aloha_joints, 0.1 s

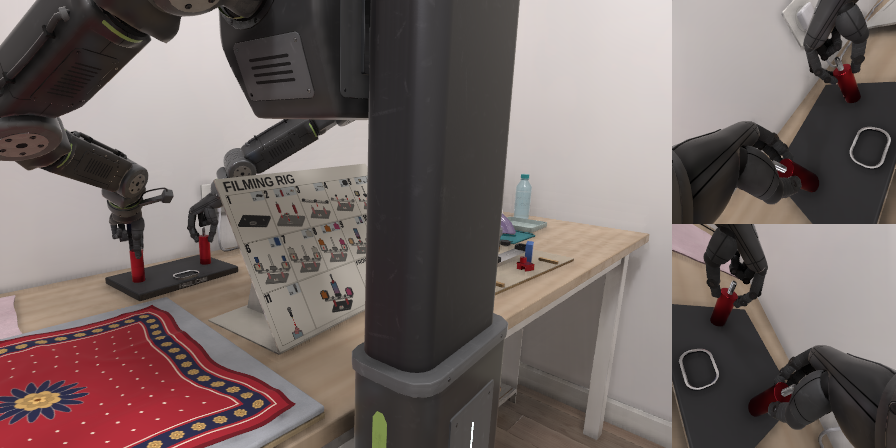R joints 68 29 -106 73 49 -28 43, 594 -107 82, 0 1 -100, 88 47 0, 19, tips 12 23 104, 20 54 105, 4 55 105, -8 34 52, -17 33 47. L joints 58 25 -88 74 37 -42 47, 587 61 83, -1 0 -100, -93 38 0, 19, tips 14 -24 104, 20 -55 105, 4 -57 105, -8 -34 52, -18 -33 48. Torso joints 842. Base. Camera -361 460 356, 66 -72 -22, -74 -67 1
[1.009, 0.431, -1.542, 1.291, 0.641, -0.726, 0.825, 0.24, 0.014, -0.024, 0.104, 0.020, -0.055, 0.105, 0.004, -0.057, 0.105, -0.008, -0.034, 0.052, -0.018, -0.033, 0.048, 1.194, 0.509, -1.845, 1.273, 0.862, -0.483, 0.757, 0.23, 0.012, 0.023, 0.104, 0.020, 0.054, 0.105, 0.004, 0.055, 0.105, -0.008, 0.034, 0.052, -0.017, 0.033, 0.047, 0.842, 0.000, 0.000, 0.000]

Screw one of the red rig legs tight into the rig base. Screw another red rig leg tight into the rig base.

[1.031, 0.441, -1.570, 1.272, 0.738, -0.662, 0.695, 0.04, 0.017, -0.056, 0.089, 0.018, -0.040, 0.099, 0.004, -0.041, 0.098, -0.008, -0.034, 0.051, -0.017, -0.033, 0.047, 1.162, 0.510, -1.792, 1.296, 0.742, -0.566, 0.895, 0.04, 0.016, 0.057, 0.088, 0.017, 0.038, 0.099, 0.005, 0.039, 0.098, -0.008, 0.034, 0.050, -0.017, 0.033, 0.045, 0.842, 0.000, 0.000, 0.000]
